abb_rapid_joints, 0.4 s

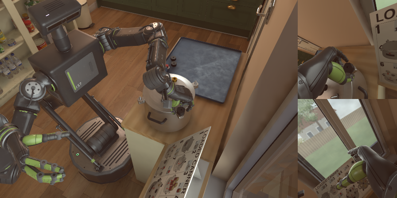R joints 48 55 13 120 59 -78 88, 477 -342 412, 69 68 -25, 72 -66 20, 96, tips 15 -12 123, 21 106 124, 4 106 125, -13 107 122, -28 104 102. L joints 111 11 -98 71 74 -103 102, 585 86 196, 0 0 -100, -66 -75 0, 27, tips 15 -18 124, 15 -76 125, 7 -44 74, -10 -41 66, -21 -39 59. Torso joints 299. Base. Camera 815 -396 898, -41 50 -77, 80 60 -4
T_ROB_R: MoveAbsJ [48.3,55.4,12.7,120.4,59.3,-78.4,88.1], vmax, fine, tool0;
T_ROB_R: g_MoveTo 96.0;
T_ROB_R: Set_thumb [15.0,-12.0,123.1];
T_ROB_R: Set_index [21.1,105.7,124.2];
T_ROB_R: Set_middle [4.0,106.4,125.3];
T_ROB_R: Set_ring [-12.5,106.7,121.6];
T_ROB_R: Set_little [-28.2,104.4,102.2];
T_ROB_L: MoveAbsJ [110.9,11.0,-97.6,70.6,74.5,-103.1,102.1], vmax, fine, tool0;
T_ROB_L: g_MoveTo 26.9;
T_ROB_L: Set_thumb [14.9,-17.8,124.2];
T_ROB_L: Set_index [15.1,-75.5,125.3];
T_ROB_L: Set_middle [6.6,-43.9,73.7];
T_ROB_L: Set_ring [-10.3,-40.6,65.6];
T_ROB_L: Set_little [-21.4,-39.1,59.5];
Set_torso [298.8];
Set_base [0.0,0.0,0.0];

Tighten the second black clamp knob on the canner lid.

T_ROB_R: MoveAbsJ [48.3,55.3,12.7,120.7,59.3,-78.5,88.2], vmax, fine, tool0;
T_ROB_R: Set_index [21.1,105.6,124.3];
T_ROB_R: Set_ring [-12.6,106.7,121.6];
T_ROB_L: MoveAbsJ [110.2,-2.3,-103.4,46.1,82.5,-115.6,118.9], vmax, fine, tool0;
T_ROB_L: Set_thumb [15.1,-18.0,124.3];
T_ROB_L: Set_index [15.1,-75.3,125.3];
T_ROB_L: Set_middle [6.6,-43.9,74.7];
T_ROB_L: Set_ring [-10.4,-40.6,65.4];
T_ROB_L: Set_little [-21.6,-39.4,59.4];
